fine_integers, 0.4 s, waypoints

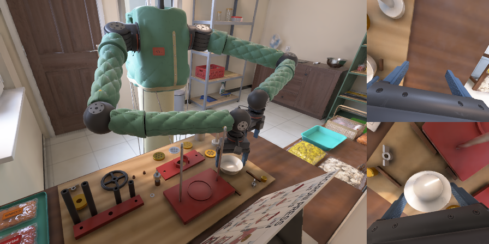R 731 110 43, 0 0 -100, -27 -96 0, 102. L 637 279 71, -1 4 -100, -25 97 4, 90. Base. Camera 1212 -306 571, -81 33 -49, 36 93 3
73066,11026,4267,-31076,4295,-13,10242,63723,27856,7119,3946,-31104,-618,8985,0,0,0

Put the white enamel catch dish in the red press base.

73479,10060,12646,-31079,4295,-19,9255,63714,27858,7136,3945,-31104,-617,8985,-1,23,2
